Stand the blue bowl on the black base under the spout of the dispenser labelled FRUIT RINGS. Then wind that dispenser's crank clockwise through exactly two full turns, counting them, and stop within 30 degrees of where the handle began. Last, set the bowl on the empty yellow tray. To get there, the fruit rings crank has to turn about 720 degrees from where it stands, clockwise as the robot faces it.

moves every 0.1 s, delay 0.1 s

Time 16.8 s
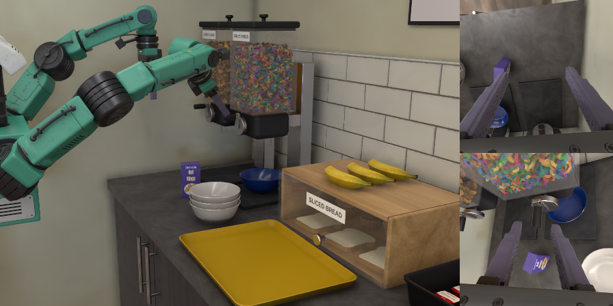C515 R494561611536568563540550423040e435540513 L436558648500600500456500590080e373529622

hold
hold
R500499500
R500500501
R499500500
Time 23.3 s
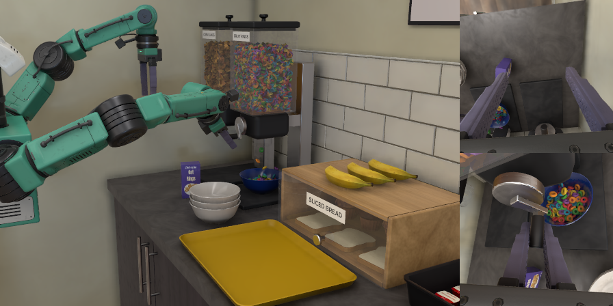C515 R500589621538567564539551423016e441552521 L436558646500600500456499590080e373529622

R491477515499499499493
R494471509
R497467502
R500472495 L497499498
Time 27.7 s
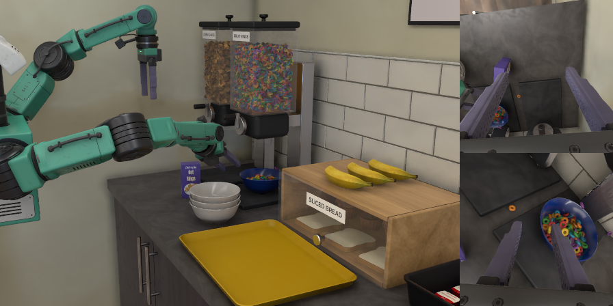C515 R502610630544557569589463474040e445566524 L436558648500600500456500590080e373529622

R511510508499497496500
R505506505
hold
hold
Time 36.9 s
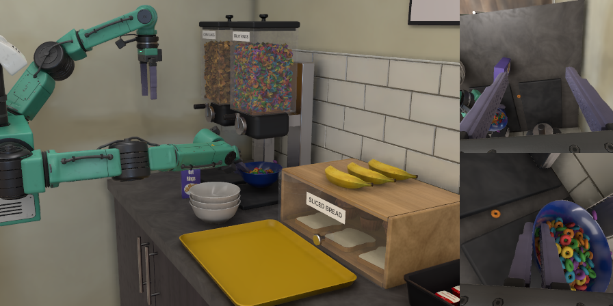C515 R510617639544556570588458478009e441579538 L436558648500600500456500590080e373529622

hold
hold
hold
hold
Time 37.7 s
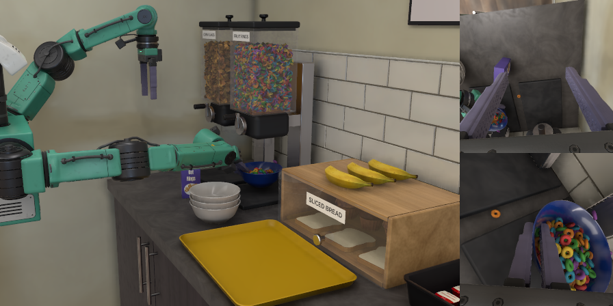C515 R510617639544556570588458478009e441579538 L436558648500600500456500590080e373529622

hold
hold
hold
hold
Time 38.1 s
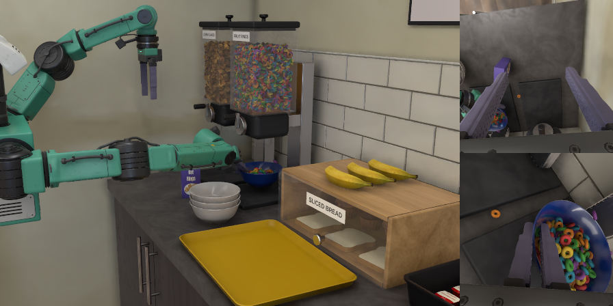C515 R510617639544556570588458478009e441579538 L436558648500600500456500590080e373529622

hold
hold
hold
hold
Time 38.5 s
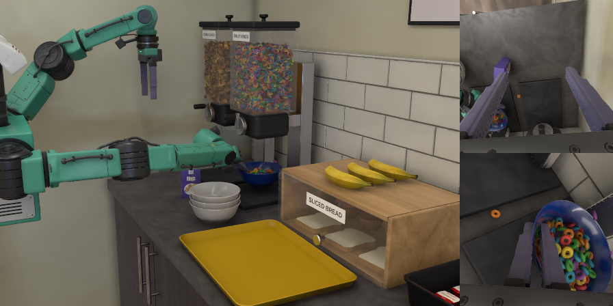C515 R510617639544556570588458478009e441579538 L436558648500600500456500590080e373529622

hold
hold
hold
hold
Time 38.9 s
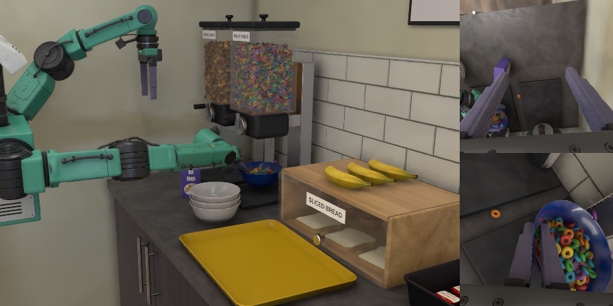C515 R510617639544556570588458478009e441579538 L436558648500600500456500590080e373529622

hold
hold
hold
hold
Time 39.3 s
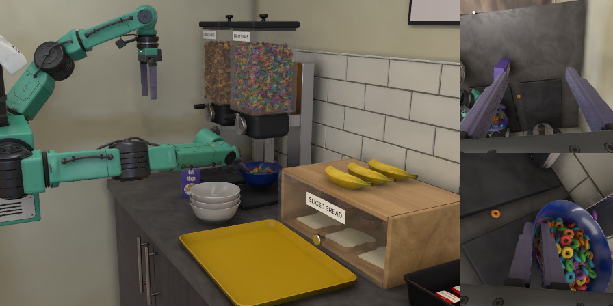C515 R510617639544556570588458478009e441579538 L436558648500600500456500590080e373529622

hold
hold
hold
hold
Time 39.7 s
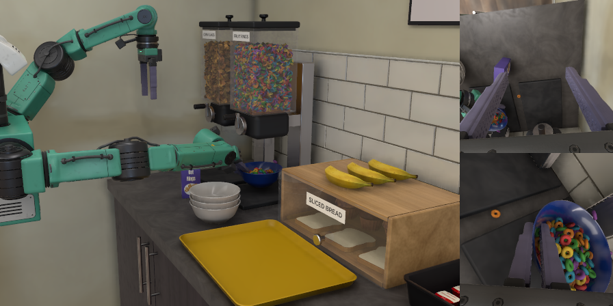C515 R510617639544556570588458478009e441579538 L436558648500600500456500590080e373529622

hold
hold
hold
hold
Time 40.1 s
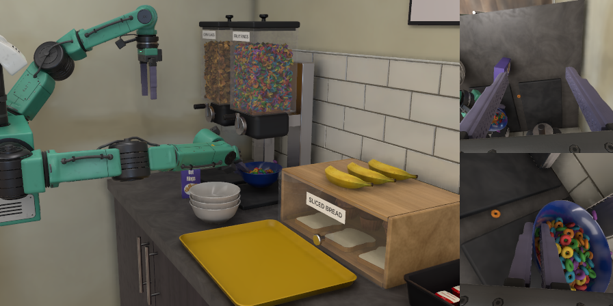C515 R510617639544556570588458478009e441579538 L436558648500600500456500590080e373529622

hold
hold
hold
hold
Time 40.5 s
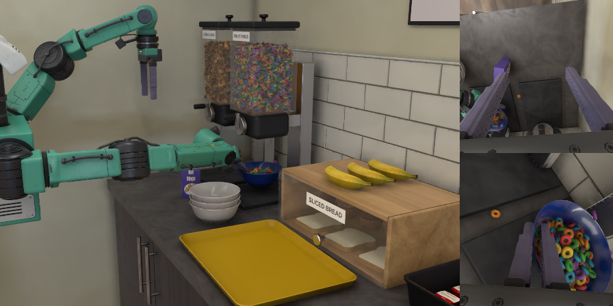C515 R510617639544556570588458478009e441579538 L436558648500600500456500590080e373529622

hold
hold
hold
hold
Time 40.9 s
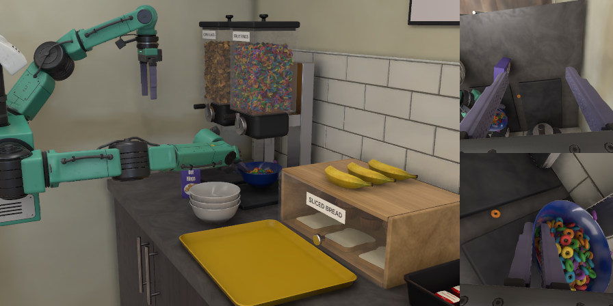C515 R510617639544556570588458478009e441579538 L436558648500600500456500590080e373529622

hold
hold
hold
hold
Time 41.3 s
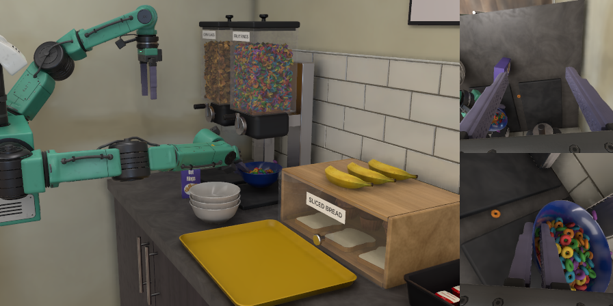C515 R510617639544556570588458478009e441579538 L436558648500600500456500590080e373529622

hold
hold
R489493489
R480489479
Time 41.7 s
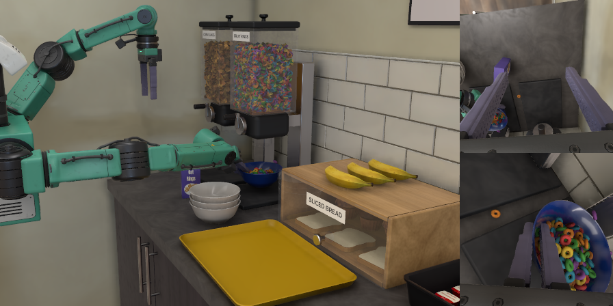C515 R510617639544556570588458478009e441579538 L436559648500600500456500590080e373529622

R479483469
R483481464 L497499497
R492482461e503478461
R500485460500500500500e502489463
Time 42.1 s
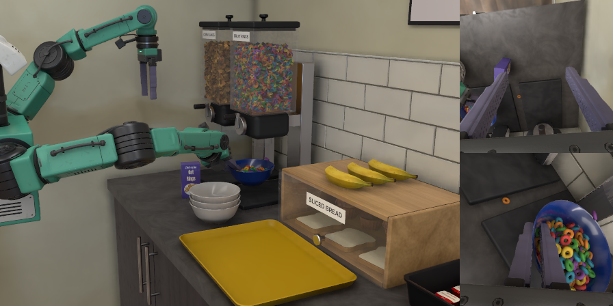C515 R503610623544556570588458478009e446564516 L436558648500600500456500590080e373529622

R507485460e501497464
R508482461e500501467
R502474462e496496466
R495466463e493490467
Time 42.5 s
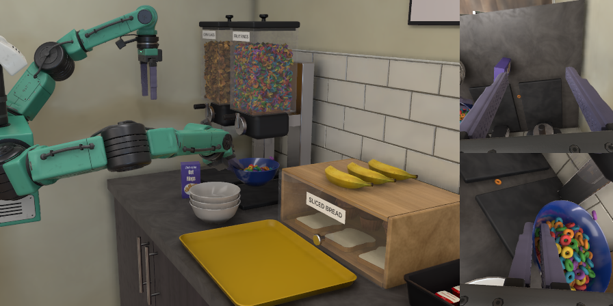C515 R506603607544556570588459477009e446562500 L437559648500600500456500590080e373529622

R487466462e489489464
R482472459500499499500e486493461
R483482455
R486491451
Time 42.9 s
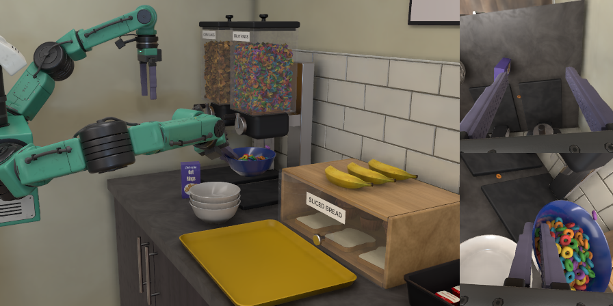C515 R500592589544556570588459477009e440559482 L436558648500600500456500590080e373529622

R491500449500500500500
R494506449
R497513451
R498519453
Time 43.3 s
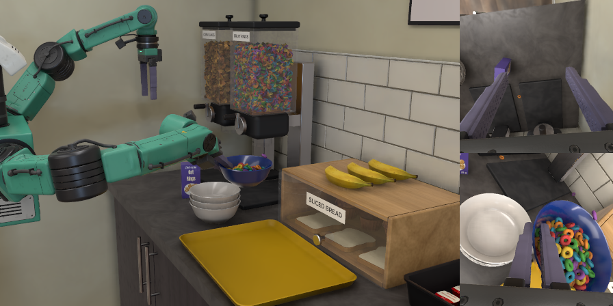C515 R498595569544556571589460477009e433566469 L436559647500600500456500590080e373529622

R499524455
R500528457
R500531460
R500533463500500500500
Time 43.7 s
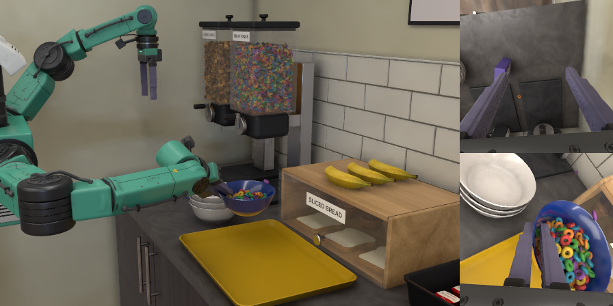C515 R498609548543556571589460477009e420578455 L436558647500600500456500590080e373529622

R499530469
R499524475
R499518483
R499513490
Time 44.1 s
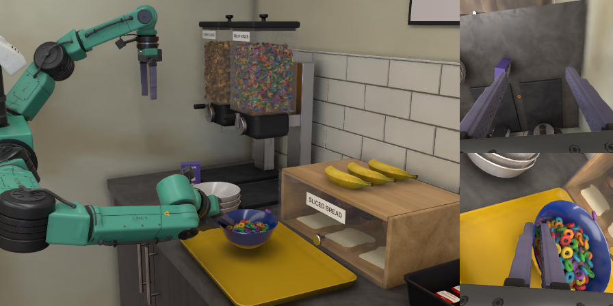C515 R499620537543556571589461477009e415581452 L436558647500600500456500590080e373529622

R499509496
R499507499499500500531
hold
R498502501500500500500
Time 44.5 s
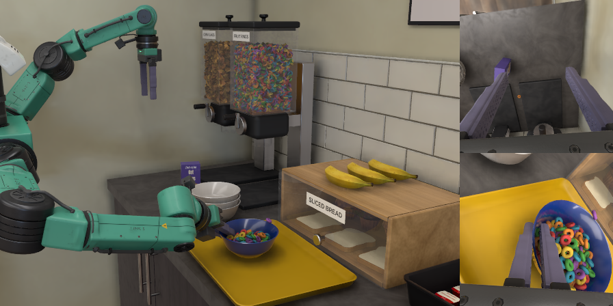C515 R499624536543557571589461478011e414581452 L436558647500600500456500590080e373529622

hold
hold
R498499500
hold
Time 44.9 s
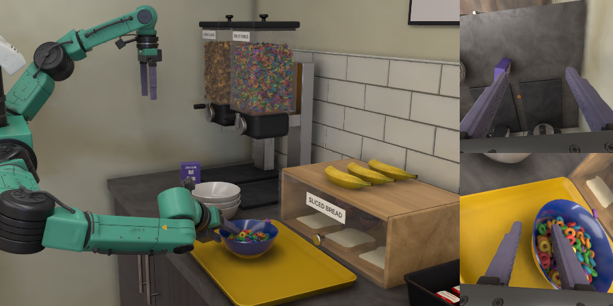C515 R499625536543556571589461477040e414581452 L436559647500600500456500590080e373529622

hold
hold
hold
hold
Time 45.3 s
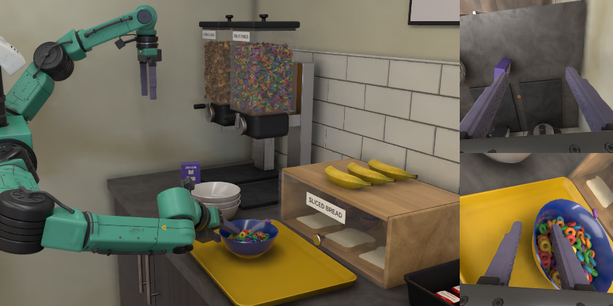C515 R499625536543556571589461477040e414581452 L436559647500600500456500590080e373529622

hold
R498498501
hold
R499499501
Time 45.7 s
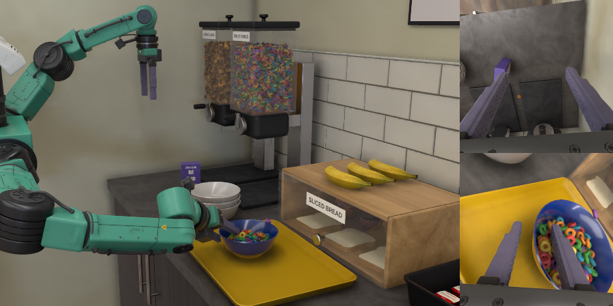C515 R498624536543556571589461477040e414581452 L436559647500600500456500590080e373529622

hold
hold
hold
hold
hold
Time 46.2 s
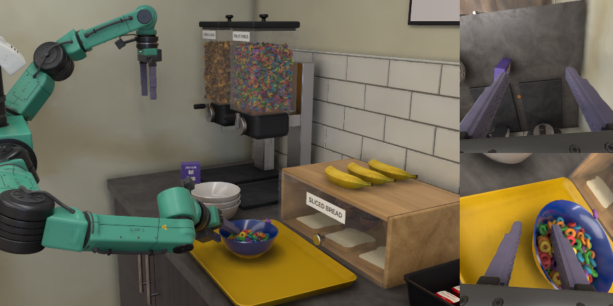C515 R499624536543556571589461477040e414581452 L436559647500600500456500590080e373529622

hold
hold
R498497499
R494490494
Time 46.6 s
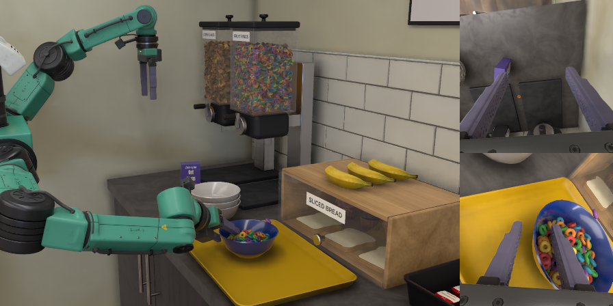C515 R499624536543556571589461477040e414581452 L436559647500600500456500590080e373529622

R489481488
R485476485
R482474486
R476469487
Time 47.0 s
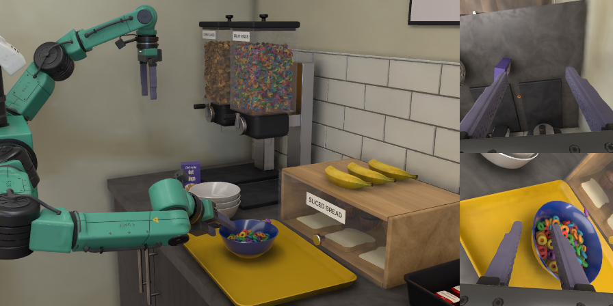C515 R495618531543556571589461477040e408583450 L436558647500600500456500590080e373529622

R472466487
R473470489e479507496
R479477492e486507498
R488486497
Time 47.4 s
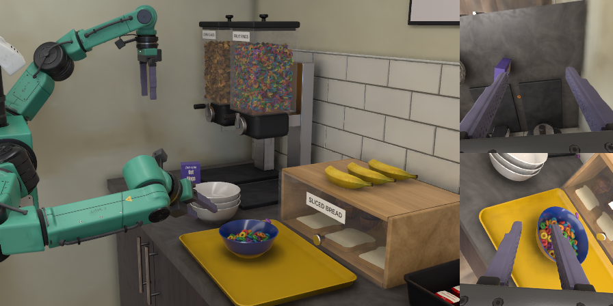C515 R484605526543556571589461477040e398586447 L436558647500600500456500590080e374529622

hold
hold
hold
hold
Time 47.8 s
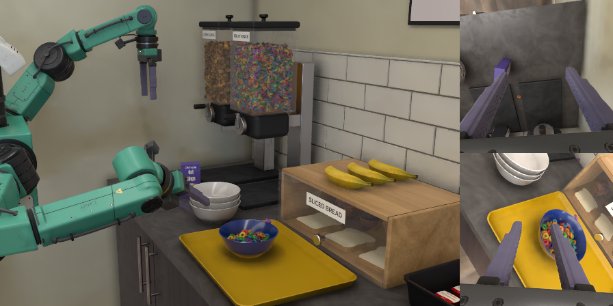C515 R482602525543556571589461477040e396586447 L436559647500600500456500590080e374530622

hold
hold
R499499500
hold
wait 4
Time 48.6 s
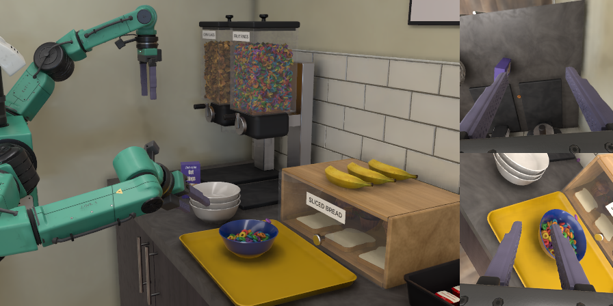C515 R482602525543556571589461477040e396586447 L436559647500600500456500590080e374529622

hold
hold
hold
hold
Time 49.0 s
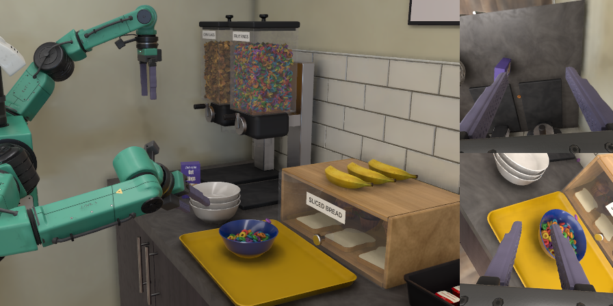C515 R482602525543556571589461477040e396586447 L436559647500600500456500590080e374529622

done
